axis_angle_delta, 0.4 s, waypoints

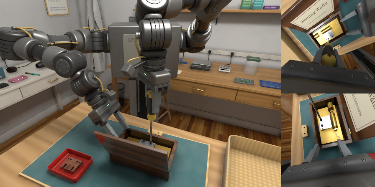R 523 -88 82, 21 54 -82, 93 -37 0, 59. L 551 21 208, 1 0 -100, -91 -42 -1, 32. Camera 1002 -7 488, -88 -2 -47, -1 100 -1

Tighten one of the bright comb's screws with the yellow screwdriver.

right position: 0.1 0.0 -0.4; rotation: -0.59 0.81 -0.01 0.4; gripper: 6.0
left position: 0.3 0.0 -0.2; rotation: 0.01 0.01 -1.00 56.2; gripper: 0.0
